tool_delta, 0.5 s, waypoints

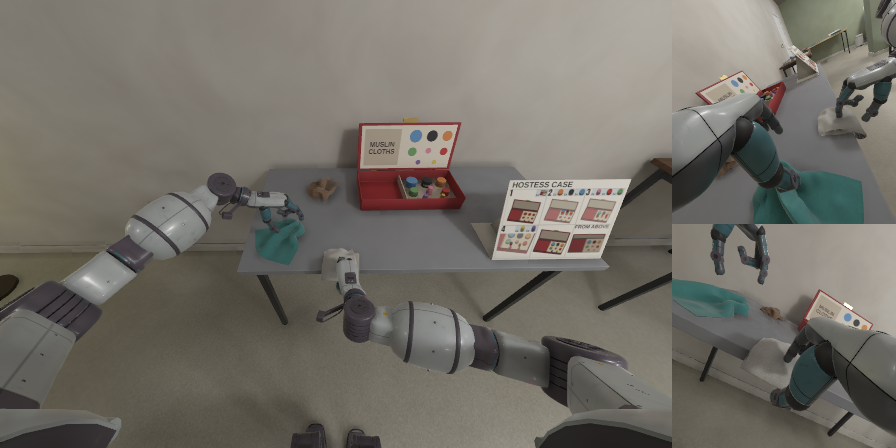R 21 729 409, -8 88 47, 1 -47 88, 36, tips 21 19 153, 22 96 155, 8 54 93. L -176 615 561, 34 94 -3, -89 32 -33, 53, tips 22 -8 153, 22 -108 155, 9 -54 93. Base. Head 0 48. Camera 733, 0 74 67, 100 0 0

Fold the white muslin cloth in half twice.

R500497513456508495499t500501500i500499500m500500500 L500500500500500500501t500501500i500500500m500500500 B500500500 E500500
